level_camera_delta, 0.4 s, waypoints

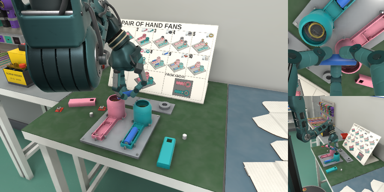R -52 311 532, 1 100 1, -100 1 7, 18, tips 0 -15 150, 13 7 150, -19 11 153. Base. Camera 422, 0 51 86, 100 0 0

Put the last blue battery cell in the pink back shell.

R447533447499433499486t500506497i488493493m519489490 B500500500
